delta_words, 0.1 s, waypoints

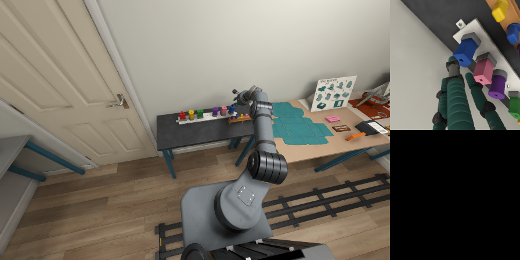R 345 737 867, -10 79 61, 14 61 -78, 41. Base. Head -9 52. Camera 882, 0 79 61, 100 0 0

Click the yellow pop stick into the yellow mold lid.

R right 45 up 4 near 73 tipnear 5 tipright 1 close 9 B500500500 E497498
